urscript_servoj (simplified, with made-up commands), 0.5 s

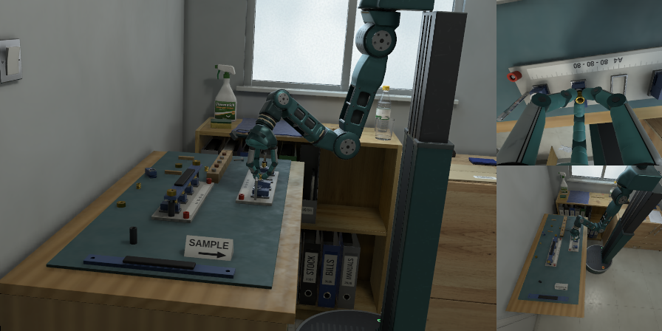R joints -13 6 123 24 -95 151, 413 121 917, 0 0 -100, -62 -78 0, 11, tips 0 -13 153, 12 7 153, -13 7 152. Torso joints 713. Base. Camera 302 1755 1409, 9 -96 -27, -99 -10 5
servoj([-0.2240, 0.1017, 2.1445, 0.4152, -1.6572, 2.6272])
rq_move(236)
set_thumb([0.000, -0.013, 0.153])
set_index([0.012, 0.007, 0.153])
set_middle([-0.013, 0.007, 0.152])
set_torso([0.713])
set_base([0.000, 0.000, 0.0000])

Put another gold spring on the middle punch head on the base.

servoj([-0.2242, 0.0979, 2.1318, 0.4149, -1.6432, 2.6214])
rq_move(255)
set_thumb([0.000, -0.009, 0.152])
set_index([0.007, 0.003, 0.150])
set_middle([-0.007, 0.005, 0.150])
set_base([0.000, 0.000, 0.0001])
